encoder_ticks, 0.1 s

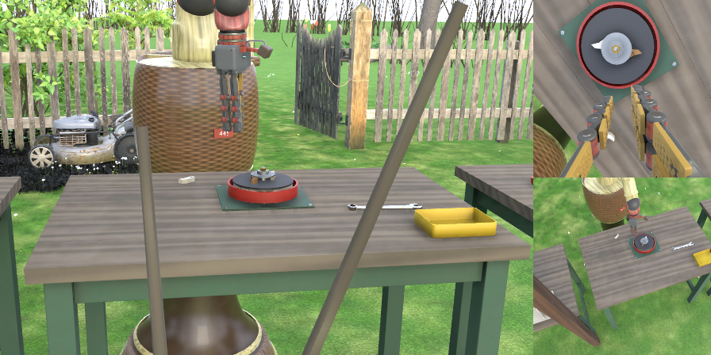R joints 15 21 22 110 5 30 121, 498 -112 182, -3 6 -100, 63 -77 -6, 24. Torso joints 384. Base. Camera 1823 -776 455, -84 48 -27, 49 87 2
2220,2284,2303,3296,2109,2386,3424,24,384,0,0,2048

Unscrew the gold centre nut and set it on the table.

2155,2311,2323,3284,2063,2301,3534,24,384,0,0,2048
